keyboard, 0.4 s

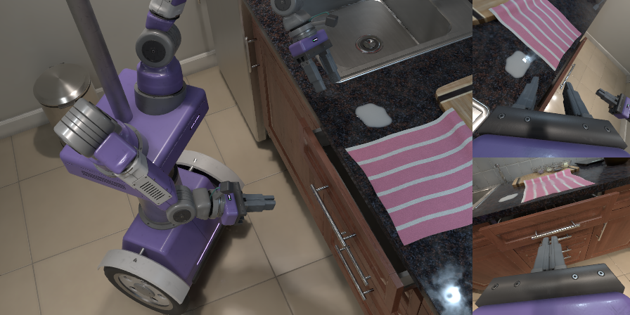R -59 1240 792, 92 36 19, 20 0 -98, 4. L 105 1104 1050, 38 69 -62, -68 -25 -69, 50. Camera 2148, -9 79 60, 99 11 0

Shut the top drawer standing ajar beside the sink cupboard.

R> d27 f26 w1 k1 j3 x4 L> d21 f10 s33 i6 q4 j2
